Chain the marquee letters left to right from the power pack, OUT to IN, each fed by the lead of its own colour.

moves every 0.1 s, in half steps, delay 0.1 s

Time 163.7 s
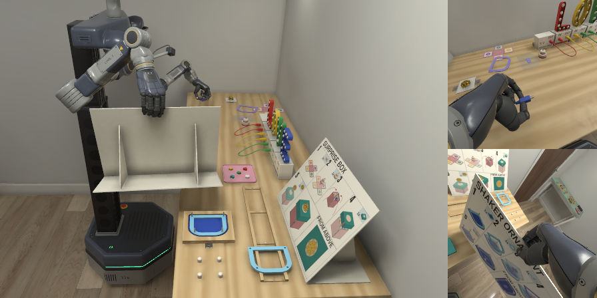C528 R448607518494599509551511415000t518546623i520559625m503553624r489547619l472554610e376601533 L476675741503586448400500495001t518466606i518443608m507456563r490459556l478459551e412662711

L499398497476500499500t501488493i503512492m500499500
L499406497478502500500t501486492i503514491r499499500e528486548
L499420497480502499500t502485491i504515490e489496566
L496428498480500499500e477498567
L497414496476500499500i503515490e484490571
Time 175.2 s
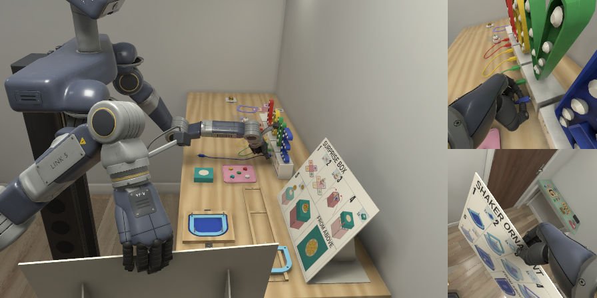C528 R474607358494599509551511415000t518546623i520559625m503553624r489547619l472554610e402601374 L558690595545589499509495401002t517465606i519443608m507455563r490457555l478458551e458649570

hold
hold
hold
hold
hold
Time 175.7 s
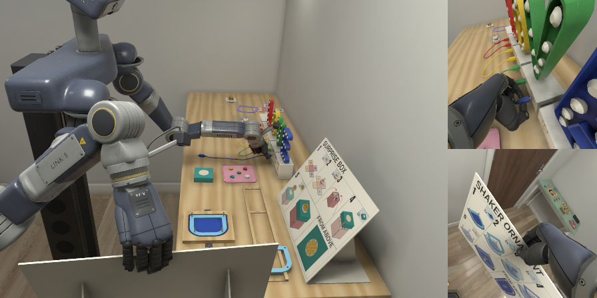C528 R474607358494599509551511415000t518546623i520559625m503553624r489547619l472554610e402601374 L558690595545589499509495401001t517465606i519443608m507455563r490457555l478458551e458649570

Lt504482490i504518488
L504498502t504479487i504520485
L506498501t504478486i505521484
L508498502t504477485i505522483
L511498501t505477486
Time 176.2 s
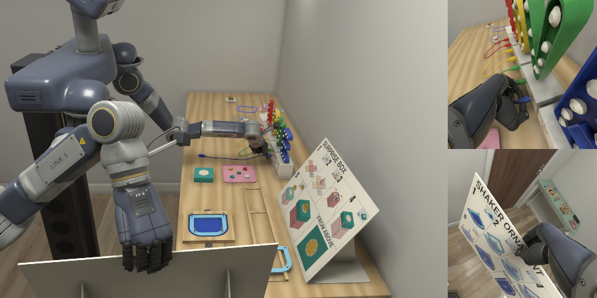C528 R474607358495599509551511415000t518546623i520559625m503553624r489547619l472554610e402601374 L558690595545589500510495401001t517465606i519443608m507455563r490457555l478458551e459648570

L512498499
L513496500
L514496498
L516494499
L516494499
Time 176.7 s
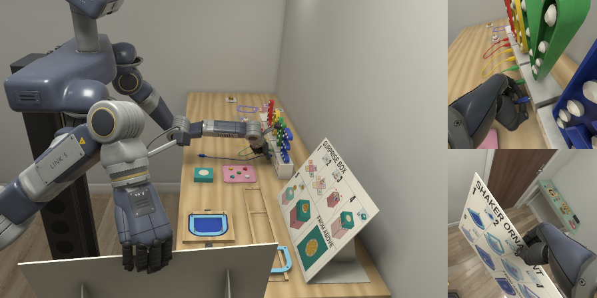C528 R474607359495599509551511415000t518546623i520559625m503553624r489547619l472554610e402601374 L559690595545589500510495401001t516465606i519443608m507455563r490457555l478458551e460647570

hold
hold
hold
hold
hold
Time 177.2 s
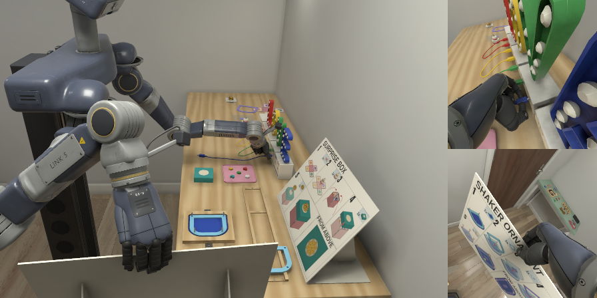C528 R474607359495599509551511415000t518546623i520559625m503553624r489547619l472554610e402601374 L559690595545589499510495401001t516465606i519443608m507455563r490457555l478458551e461647570

L514492498
L516490499
hold
L510492498
L510492498
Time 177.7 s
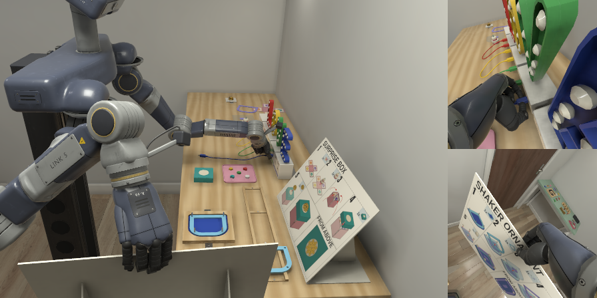C528 R474607358495599509551511415000t518546623i520559625m503553624r489547619l472554610e402601374 L560690595545589500510495401001t516465606i519443608m507455563r490457555l478458551e461646570

hold
hold
hold
L512494499
L514494498
L516494499
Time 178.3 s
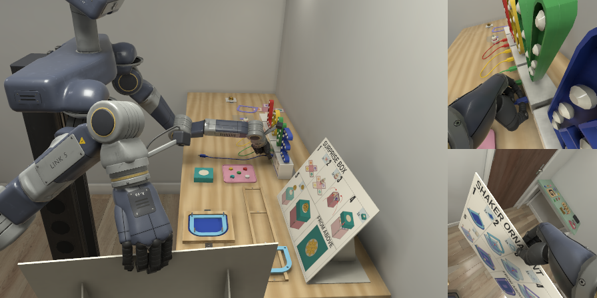C528 R474607358495599509551511415000t518546623i520559625m503553624r489547619l472554610e402601374 L560690595544590500510495401001t516465606i519443608m507455563r490457555l478458551e462646570

hold
hold
L511494501501500498500t506482490i504518488
L506496501t502494497i501507497
L502498501500500500500t500501500i500499500
L499500502t500502500i500498500
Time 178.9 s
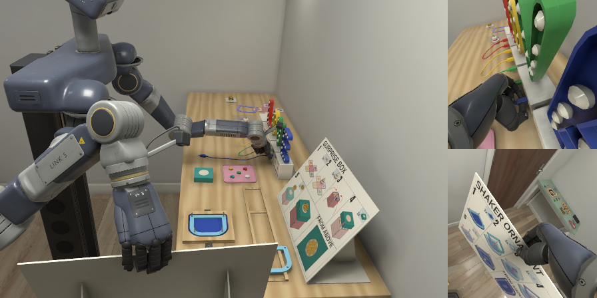C528 R474607358495599509551511415000t518546623i520559625m503553624r489547619l472554610e402601374 L560690595545589500510495401002t516465606i518443609m507455563r490457555l478458551e462646570

Lt500504500i500496500
Lt500505502i500496500
L495498502t500502500
Lt501500500m500501505r500502504l500501504
L496496503t501500499i499498499m500501506r500501503l500501503
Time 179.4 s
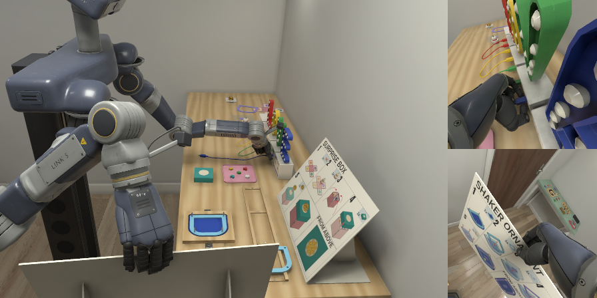C528 R474607358494599509551511415000t518546623i520559625m503553624r489547619l472554610e402601374 L561690595545590500510495401009t515470607i518438609m507455563r490457555l478459551e461647570

L490486502t501501500m500500506r500502506l501502505
L481474502500504500500t501501500m499500506r500501504l500500503
L470460503500518500500l500500503
L461450503500534500500m500501503r500500502
L457456505500550500500r500500502l501500502e435530523
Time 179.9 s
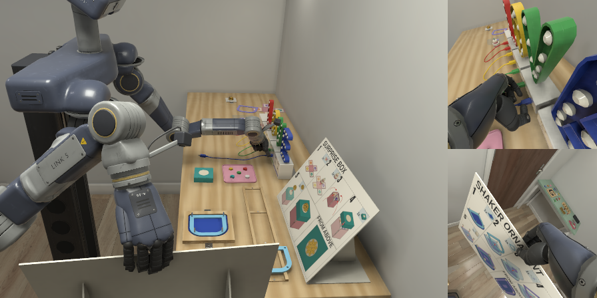C528 R475607358494599509551511415000t518546623i520559625m503553624r489547619l472554610e402601374 L556683595544590496501495400010t517471607i518435608m506456573r490459562l478460557e454651572

L461470507501562498500m500500501r500500502
L462478508501566498500r500500502
L463482506500566500500r500500502l500501501
L462488508500566500500
L460492509501566498500
